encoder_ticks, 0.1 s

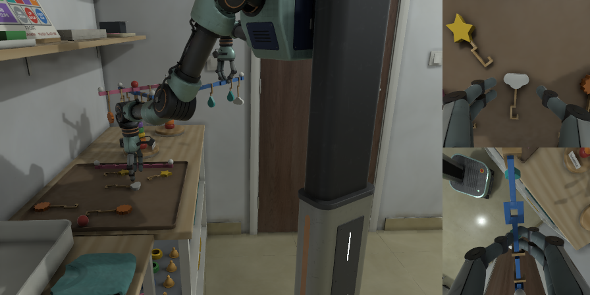R joints 58 -12 50 -6 -108 -13, 660 -121 1168, 0 1 -100, 93 36 0, 2, tips 0 -10 145, 12 8 147, -12 9 146. L joints 18 17 62 17 -81 -38, 503 382 888, 1 -1 -100, -87 50 -1, 65, tips 0 42 145, 12 -40 146, -12 -40 147. Torso joints 930. Base. Camera -687 703 1390, 82 -48 -33, -51 -86 -2
2703,1911,2613,1976,823,1902,2,0,-10,145,12,8,147,-12,9,146,2254,2242,2759,2239,1126,1616,65,0,42,145,12,-40,146,-12,-40,147,930,0,0,2048

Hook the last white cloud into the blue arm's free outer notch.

2703,1911,2614,1977,822,1902,0,0,13,133,12,-14,135,-12,-11,135,2252,2242,2758,2240,1130,1615,66,0,42,145,12,-41,146,-12,-41,147,930,0,0,2048
